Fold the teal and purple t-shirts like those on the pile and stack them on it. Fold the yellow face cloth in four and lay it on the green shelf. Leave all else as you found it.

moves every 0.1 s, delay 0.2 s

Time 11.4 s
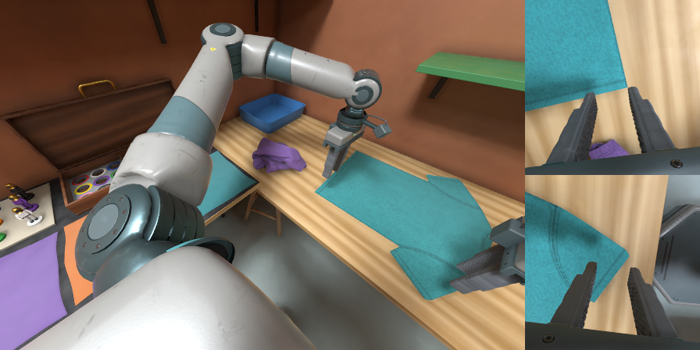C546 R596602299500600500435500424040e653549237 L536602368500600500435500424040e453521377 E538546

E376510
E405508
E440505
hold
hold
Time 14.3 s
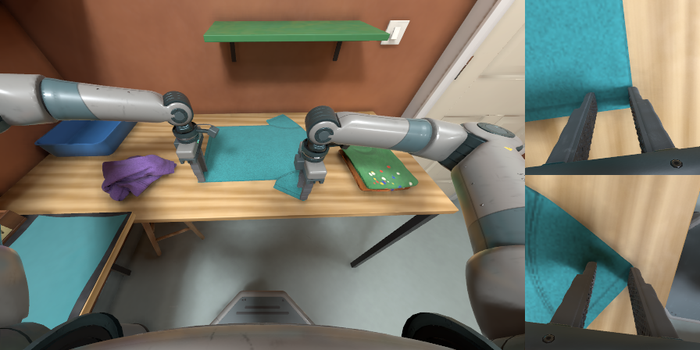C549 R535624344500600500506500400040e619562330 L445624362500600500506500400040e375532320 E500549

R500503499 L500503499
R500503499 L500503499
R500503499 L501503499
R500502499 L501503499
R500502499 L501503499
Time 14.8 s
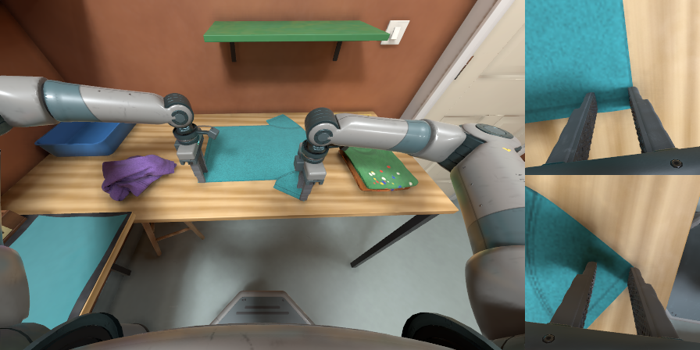C549 R535625344500600500506500400040e619563330 L444625362500600500506500400040e375532320 E500549

R500503499
L500502499
hold
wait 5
R500502499500500500495 L501502499499500500496
hold
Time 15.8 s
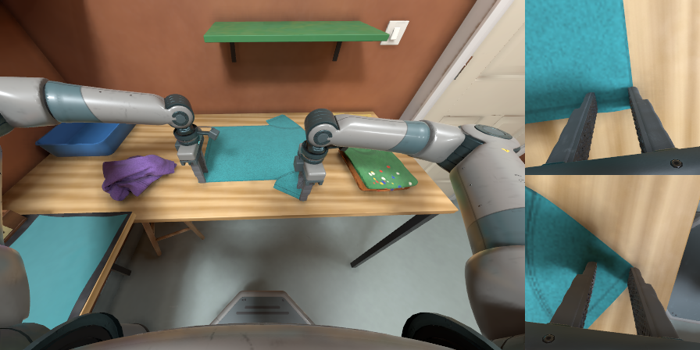C549 R535626344500600500506500400040e619563330 L444626363500600501506501400040e375533321 E500549

hold
hold
R500502499500500500496 L500501499500500499496
hold
L500502498
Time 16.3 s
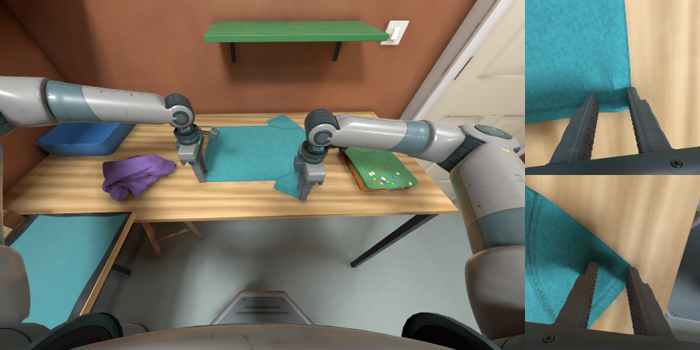C549 R535626344500600500506500400035e619563330 L445626363499600500506500400036e376533321 E500549

hold
R501501499500500500496 L500502498499500500495
R501502499
hold
hold
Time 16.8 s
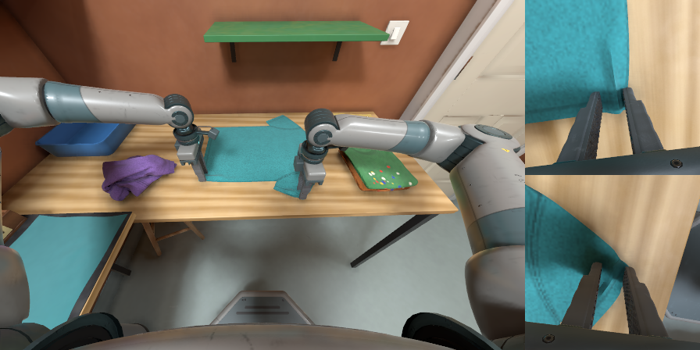C549 R535626344500600500506500400027e619563330 L445626363500600501506501400027e375533320 E500549

R500502499500500500496 L500502499500500500496
hold
hold
hold
R500502499500500500496 L500502498499500500496
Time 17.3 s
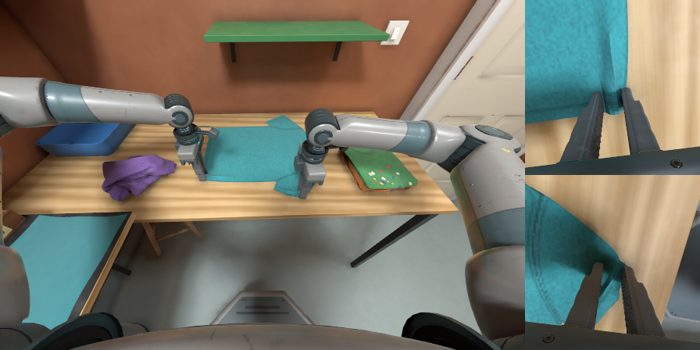C549 R535626344500600500506500400024e619563330 L445626363500600501506501400023e375533320 E500549

hold
hold
hold
R501502499500500500495 L500502498500500500496
hold
hold
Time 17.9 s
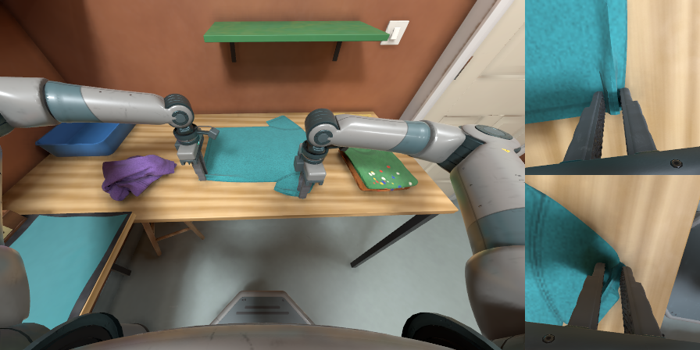C549 R535626344499600500506500400020e619564330 L445626363500600500506500400020e375533320 E500549

hold
R500502499500500499496 L500502498499500500496
hold
hold
hold
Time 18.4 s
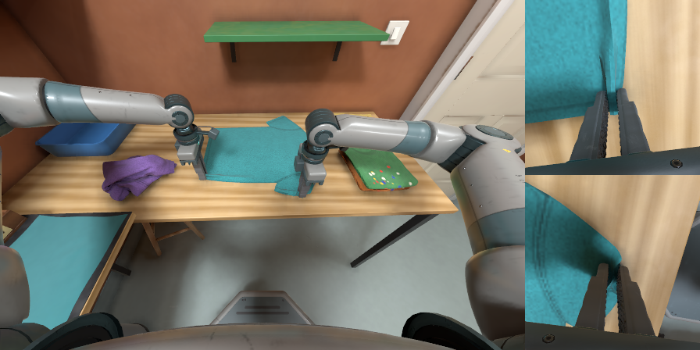C549 R535626344499600500506500400012e619564330 L445626363500600501506501400012e375533320 E500549

R500502499500500500494 L500502499500500500494
R500502499500500500494 L500502499500500500494
hold
hold
hold
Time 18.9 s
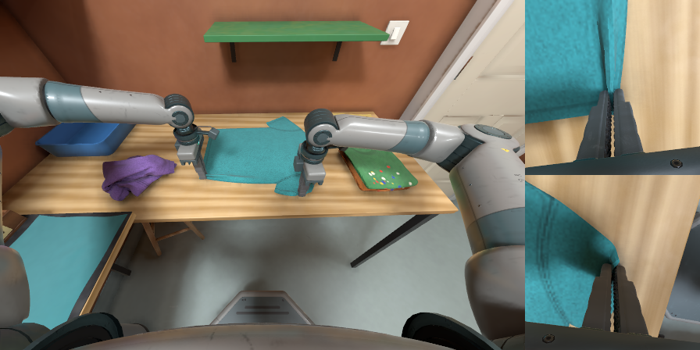C549 R535626344500600500506500400004e618563330 L445626363500600501506501400005e375533320 E500549

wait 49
R501498496 L500497496499500500500
R501494493 L500494492
R501493489 L500493488
R500493486 L500493486
R500496483 L500496483
R500498482 L501497482
R501499480 L501499480
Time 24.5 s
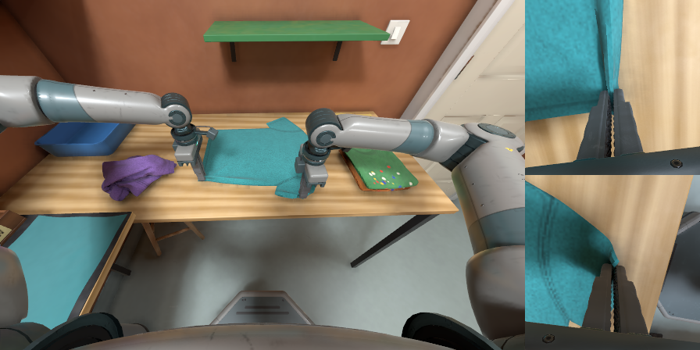C549 R535624340500600500506500400004e619562329 L445624359500600500506500400004e374532319 E500549

R501499479 L501498479
R501499477 L501499477499500500500
R501499476499500500500 L501499476e494498495
R501499475 L501499475e496498496
R501499475 L502499475e496497496
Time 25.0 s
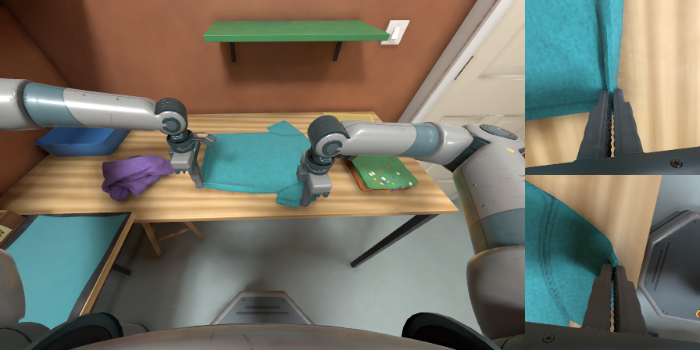C549 R536624332500600500506500400004e620563329 L445623350500600500506500400004e371532317 E500549

R501499475 L502499475
R502499475 L501499476
R502499477 L501499477
R501500480 L501499479
R501500486 L501499486
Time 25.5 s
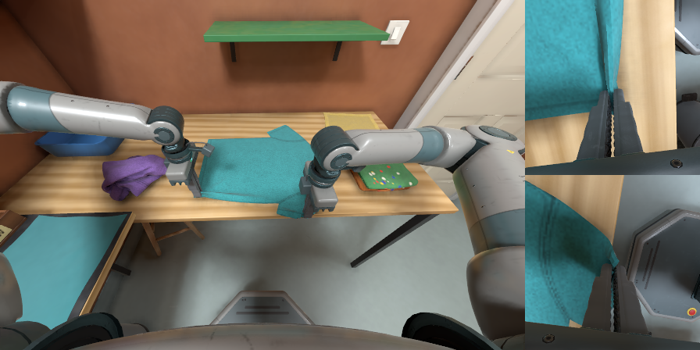C549 R536623321500600500506500400004e620563329 L446623340500600499506499400004e369531314 E500549

hold
hold
hold
hold
R500492500499500500500 L501497499498500500500
R500485502498500500500 L501495499497500499500
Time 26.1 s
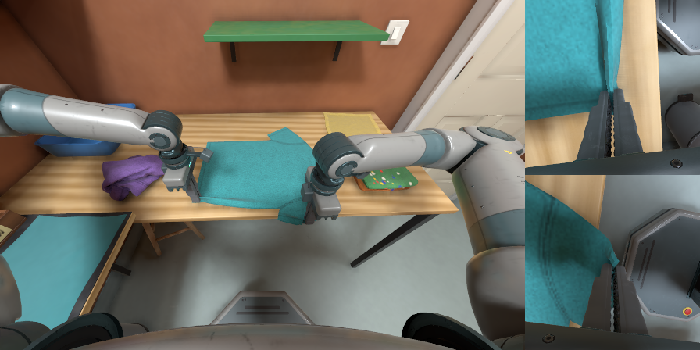C549 R537623317500600499506499400004e620564329 L446623336500600499506499400004e368531313 E500549

R500479504497500500500 L500493500495500499500
R500478505496500500500 L500493501495500500500
R500477507496500500500 L500493502494500500500
R500477509496500500500 L501492502494500500500
R500477511496500500500 L500492503493500500500
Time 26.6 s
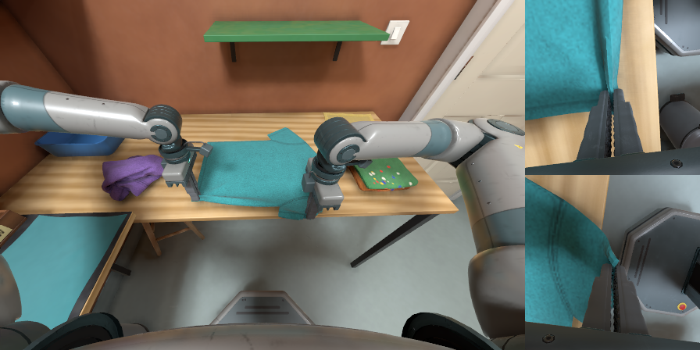C549 R536617319500600496506496400004e620560329 L446621336501600493506493400004e368530313 E500549

R499477513495500500500 L500492503493500500500
R499478516495500500500 L500493504493500500500
R499479520495500499500 L500493505493500499500
R499481523495500499500 L500493506493500499500
R499482525495500500500e494489504 L500493506493500500500e508499507
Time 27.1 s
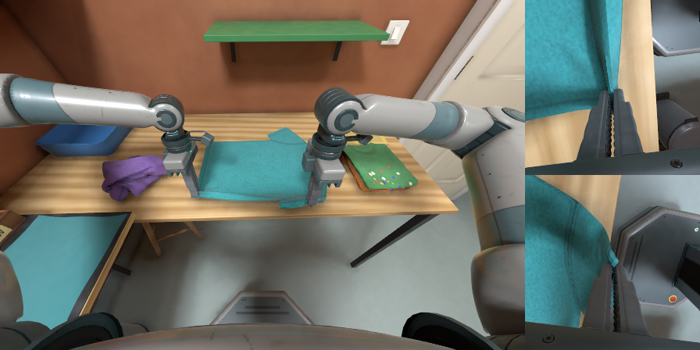C549 R536607325500599488506488401004e620554330 L446618338501598483506483402004e370530315 E500549

R499484527496500500500e495484503 L500494506492500500500e509498508
R500486528496500500500e495481503 L500494507492500500500
R499489530496500500500e491484505 L500495507493500500500
R499490531495500500500e489488506 L500496508493500500500
R499492532496500499500e486484507 L500496508493500500500
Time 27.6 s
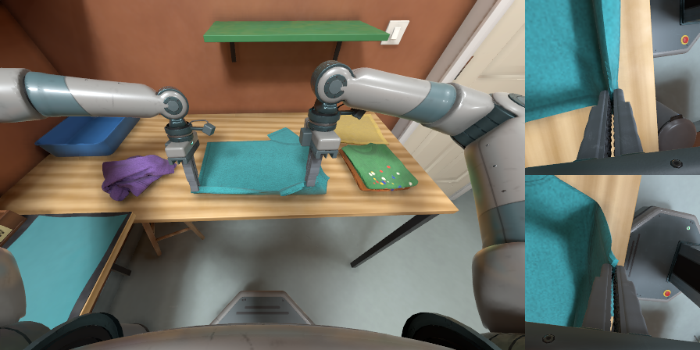C549 R535600337501598481506481402004e617548331 L446616341502596471506471404004e373529318 E500549

R499494532496500499500e486486507 L500497508493500499500
R499497533496500500500e484491508 L500498508493500499500
R499499533495501500500e482496509 L500499508493500499500
R499503533495500500500e481494509 L500500508492500500500
R499504533496500500500e478492510 L500500508492500500500
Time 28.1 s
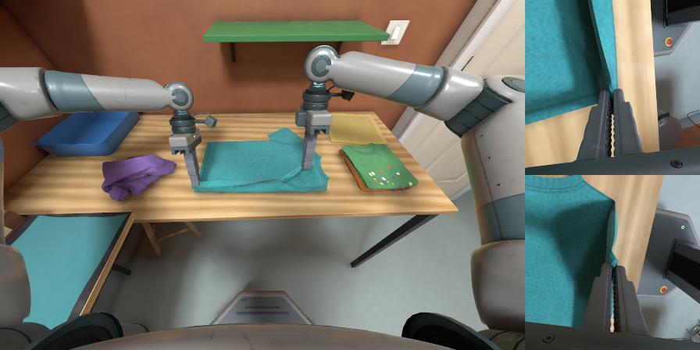C549 R535598351501596473506473404004e612542334 L446615345503592461505461408004e377531321 E500549

R499506531496500500500e478496510 L500500508493501500500
R499507530496500500500 L500501507493500500500
R499510529496500499500 L500501507493500500500
R499513528496500499500e474505510 L500502507493500500500
R499516526496500499500e472501510 L500503507493500500500
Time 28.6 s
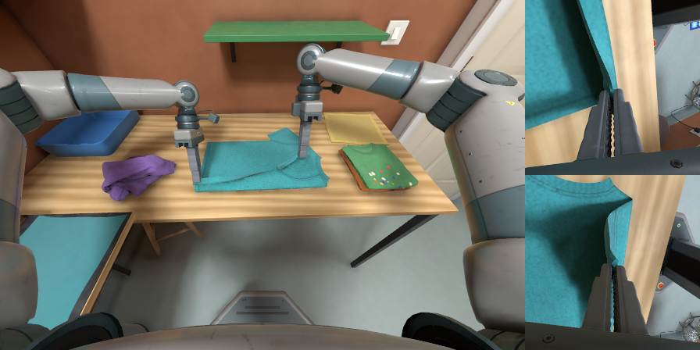C549 R534600365501594465505465406004e603540338 L445615349503587450505450413004e382534326 E500549

R499517524496500500500e473503509 L500504505492500500500
R500518520496500500500 L500505504493500500500
R500519516496500500500 L500505504493500500500
R500520513496500500500 L500505503493500500500
R500520511496500500500 L500505503493500500500
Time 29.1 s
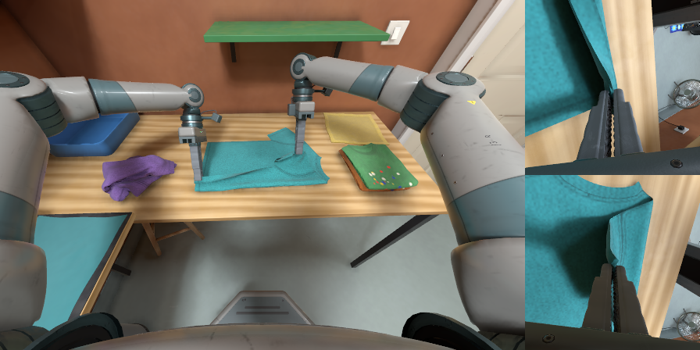C549 R533609377502591458505458410004e590543343 L445618352504580440504440420004e389540330 E500549

R499521508496500500500 L501506501493500500500
R500521507496500499500 L501506501494500500500
R500521505497500499500 L500505500494500500500
R500519503497500499500 L500505500495501500500
R501512501
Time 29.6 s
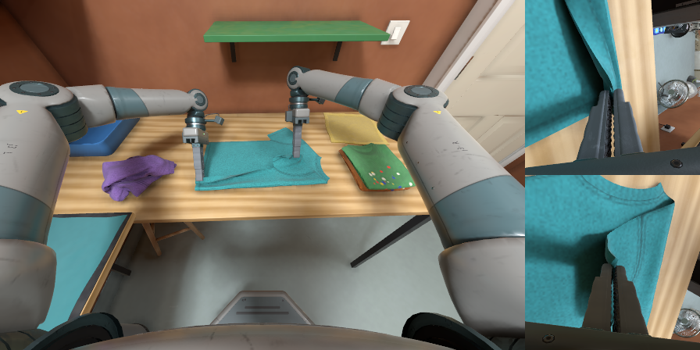C549 R533617381502588452505452412004e583549344 L445620353504574433504432426004e393544333 E500549

R501506499 L501501499499500500500
hold
hold
R500499499 L500499499
hold
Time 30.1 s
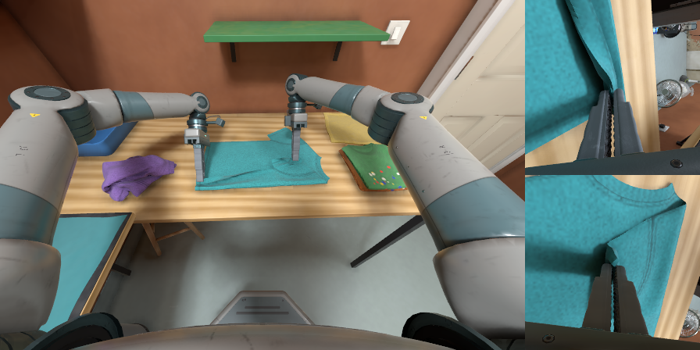C549 R533622382503587450505450413004e579553345 L445621353504571430504430429004e395546334 E500549

hold
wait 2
R501499498500500501522 L500499499500500500522
hold
hold
R500499499
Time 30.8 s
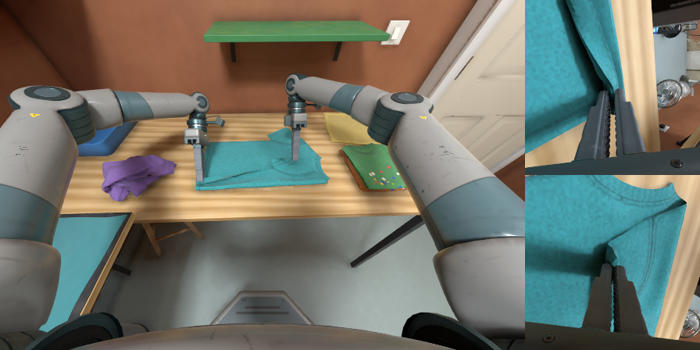C549 R533622382503587450505450413012e579553345 L445622353504571430504430429022e395546334 E500549

hold
hold
hold
hold
hold
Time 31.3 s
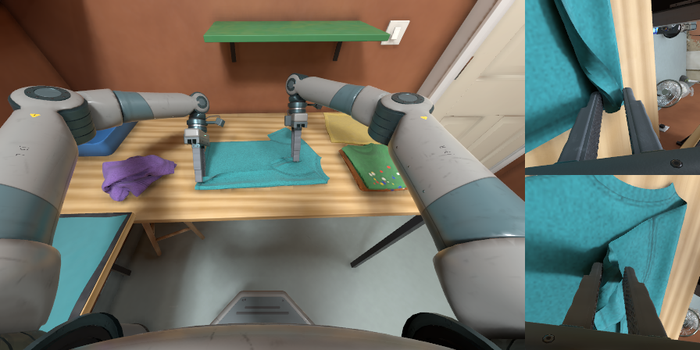C549 R533622382502587450505450414026e579553345 L445622353504571430504430429026e395547334 E500549

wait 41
R501498500 L501498500
R501495504 L501495504
R500491509500500500503 L501492510500500500503
R500489515 L500491516
R500489517501500500500 L500491519501500500504
R500489516504500500500 L500490519505500500500e513492505
R501488512508500500500 L500489517510500500500
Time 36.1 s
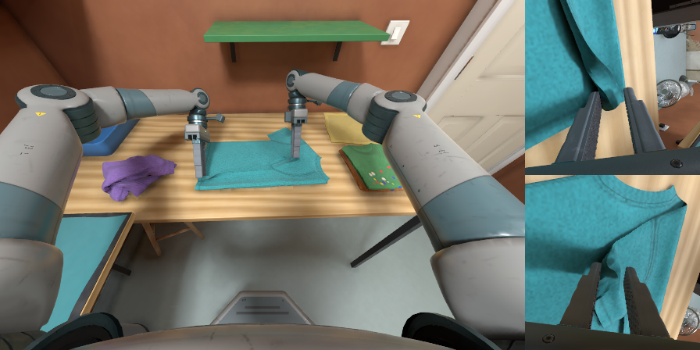C549 R533619387502587450505450414029e573552346 L445619358504571430504430429030e399546336 E500549

R501487509512500500500e514484499 L501487515515500501500
R501486507514500500503e522482497 L500487514518500501500
R500486507514500501500e523480495 L500487514520500501500
R500487506514500501500e523485495 L499487513520500501503
R500488505514500501500e522485495 L500486512520500501500
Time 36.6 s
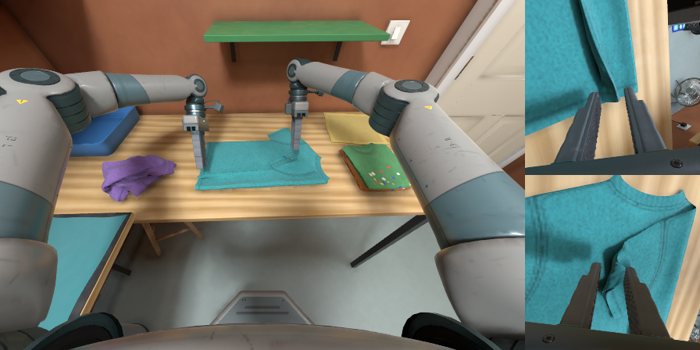C549 R533614392502593463505463407029e577547345 L445615365503582443505443418030e397539334 E500549

R500488504513500501504e521487494 L500486510519500501500
R500488503513500501500e520489494 L500486507517500500500
R500489502512500501500 L500488504516500500500
R499489501510500501500 L500489503514500500500
R499491500508500501500 L500490501512500500500
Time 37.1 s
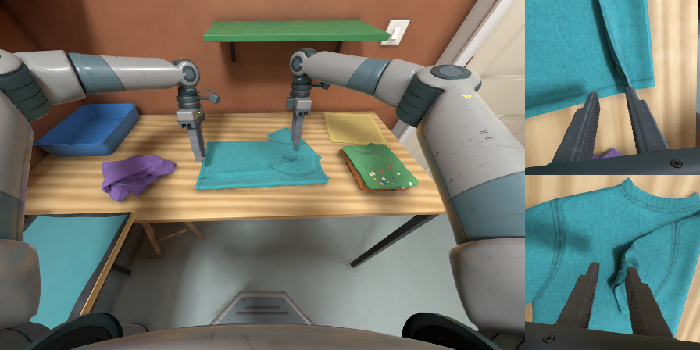C549 R533609394501598482506482402033e588539343 L445609370502595469505469405033e389529328 E500549

L500493500
hold
R501498499501500500500 L501499500501500500500
R501499499
L500499499
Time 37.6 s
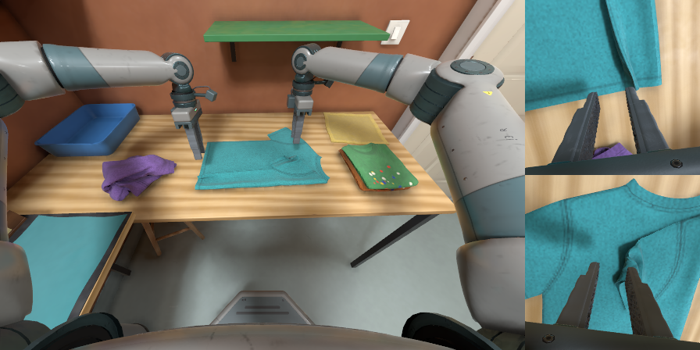C549 R532606395500600491506491401033e594537341 L444606371502598482505482402033e383525324 E500549

hold
hold
R500500492501500500467 L499500490502500501467
R500501485 L499501482504500501500
R500502479502500500500 L498503475505500501500
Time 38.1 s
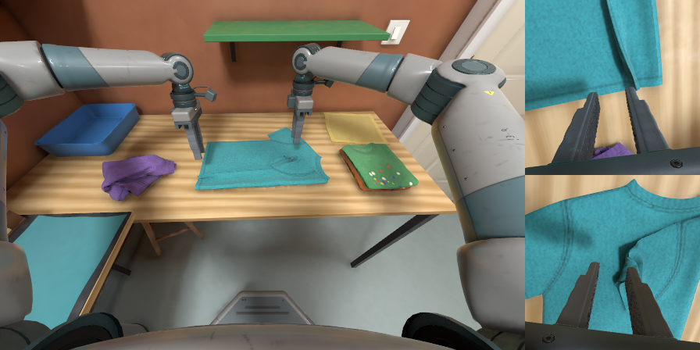C549 R532606394500600492506492401033e594536341 L444606371502598482505482402033e383525324 E500549

R499503477503500501500 L498504473506500500500
R499507477503500501500 L498507473506500500500e484497487
R499510477503500500500 L497509474507500500500e484499487
R499513479503500500500 L498512475507500501500
R499515479503500500500 L498515476507499501500
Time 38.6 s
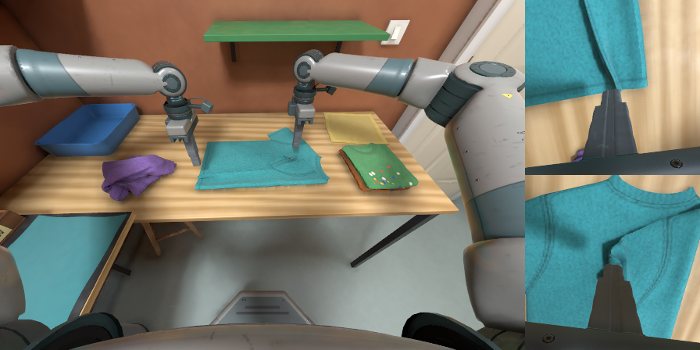C549 R532608386500600496506496400000e600537339 L443609361501600491505491401000e376524318 E500549

R499520481503500500500 L498520479506500500500
R499524483e507512498 L498523482504500500500
R499527489e502512500 L498526489
R498526497 L498526497
R498520512 L498520511e506509508
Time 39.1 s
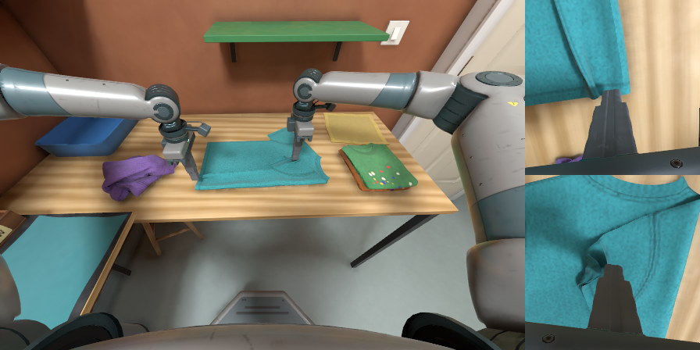C549 R532617378500600500506500400000e606540337 L442617352500600500506500400000e370526314 E500549

R498512525 L498512523e510506511
R498505533 L499504530
R499502536 L499501531
R498500535 L499500530
R499498533501500500532 L499498528501500500532
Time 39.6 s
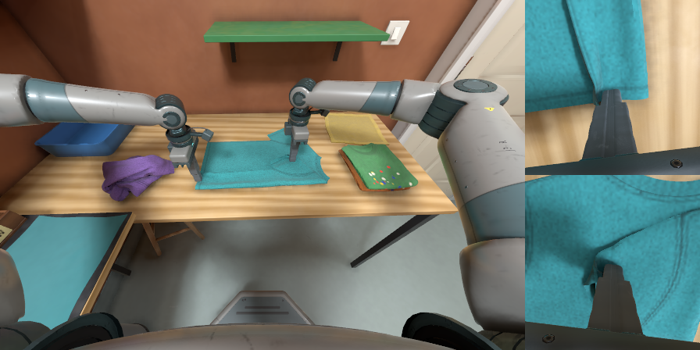C549 R530624386500600499506499400000e602544339 L441624359500600500506500400000e372530317 E500549

R499493530 L500493526
R500487527 L500487525
R501481524 L500482523
R501477522 L500478522e512491507
R501478520 L500478520
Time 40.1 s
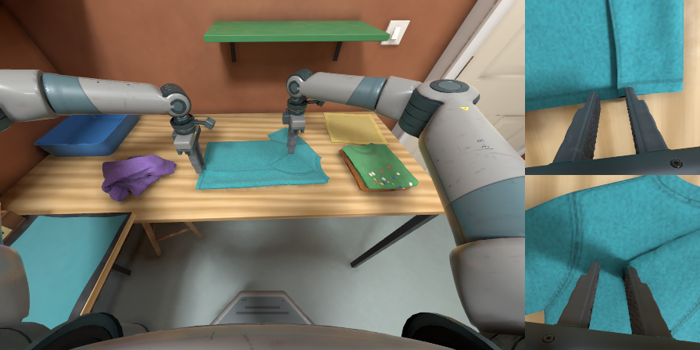C549 R530622400500600499506499400032e593546342 L441622371500600500506500400032e376531320 E500549

R500480518 L500479519
R500482516 L500482517
R500484515 L501485515
R500489509 L500490509
R501494504 L501494504
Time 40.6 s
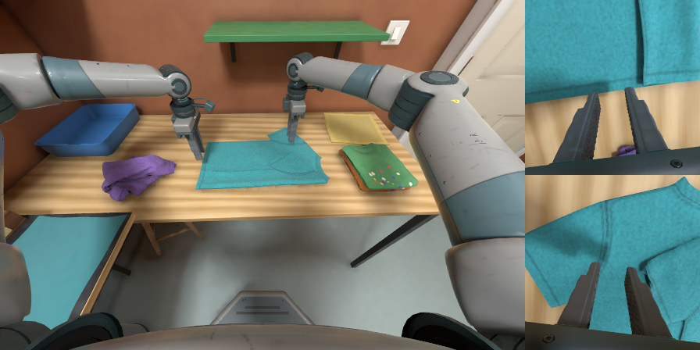C549 R530613409500600500506500400032e586542343 L441613380500600500506500400032e380527322 E500549

hold
hold
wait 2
L500499499
B502500500
B503500500
